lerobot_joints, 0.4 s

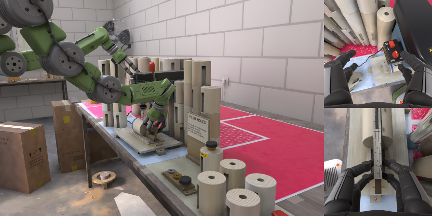R joints -2 31 9 50 59 -98 44, 639 -53 89, 12 49 -86, 97 -24 0, 4, tips 18 -10 144, 18 10 144, -18 10 144, -18 -10 144. L joints 7 13 73 28 51 -97 85, 720 183 355, 57 -30 -77, -50 -87 -2, 104, tips 18 60 146, 18 -60 147, -18 -60 146, -18 60 146. Torso joints 735. Base. Camera -152 -965 466, 67 71 -22, 72 -69 -2
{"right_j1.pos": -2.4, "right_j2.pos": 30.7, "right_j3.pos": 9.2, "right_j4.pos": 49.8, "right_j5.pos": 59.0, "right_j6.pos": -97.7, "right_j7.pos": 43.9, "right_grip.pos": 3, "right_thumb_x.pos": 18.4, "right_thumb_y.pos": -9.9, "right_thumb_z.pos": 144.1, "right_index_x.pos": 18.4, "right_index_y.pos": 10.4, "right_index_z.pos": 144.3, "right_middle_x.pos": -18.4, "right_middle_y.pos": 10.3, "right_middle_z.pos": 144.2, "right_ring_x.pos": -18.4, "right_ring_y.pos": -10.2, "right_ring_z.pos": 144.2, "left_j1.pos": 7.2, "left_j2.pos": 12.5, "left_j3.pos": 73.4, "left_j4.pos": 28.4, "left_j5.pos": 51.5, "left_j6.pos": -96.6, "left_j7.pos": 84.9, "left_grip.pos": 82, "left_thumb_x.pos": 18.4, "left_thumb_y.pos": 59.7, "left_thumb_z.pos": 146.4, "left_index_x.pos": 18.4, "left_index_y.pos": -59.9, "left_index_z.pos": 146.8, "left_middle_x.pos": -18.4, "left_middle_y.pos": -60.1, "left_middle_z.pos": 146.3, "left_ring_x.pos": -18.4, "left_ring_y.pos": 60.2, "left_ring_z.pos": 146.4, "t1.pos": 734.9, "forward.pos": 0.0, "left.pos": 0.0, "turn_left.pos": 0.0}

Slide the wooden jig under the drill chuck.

{"right_j1.pos": -2.6, "right_j2.pos": 31.1, "right_j3.pos": 8.9, "right_j4.pos": 49.4, "right_j5.pos": 58.8, "right_j6.pos": -97.1, "right_j7.pos": 43.8, "right_grip.pos": 0, "right_thumb_x.pos": 18.4, "right_thumb_y.pos": 27.0, "right_thumb_z.pos": 116.3, "right_index_x.pos": 18.4, "right_index_y.pos": -39.4, "right_index_z.pos": 98.0, "right_middle_x.pos": -18.4, "right_middle_y.pos": -38.7, "right_middle_z.pos": 98.4, "right_ring_x.pos": -18.4, "right_ring_y.pos": 38.8, "right_ring_z.pos": 99.1, "left_j1.pos": 3.2, "left_j2.pos": 29.4, "left_j3.pos": 59.5, "left_j4.pos": 20.6, "left_j5.pos": 43.8, "left_j6.pos": -87.7, "left_j7.pos": 88.4, "left_grip.pos": 83, "left_thumb_x.pos": 18.4, "left_thumb_y.pos": 59.7, "left_thumb_z.pos": 146.4, "left_index_x.pos": 18.4, "left_index_y.pos": -60.6, "left_index_z.pos": 146.6, "left_middle_x.pos": -18.4, "left_middle_y.pos": -60.6, "left_middle_z.pos": 147.0, "left_ring_x.pos": -18.4, "left_ring_y.pos": 60.6, "left_ring_z.pos": 145.8, "t1.pos": 734.7, "forward.pos": 0.1, "left.pos": 0.0, "turn_left.pos": 0.0}
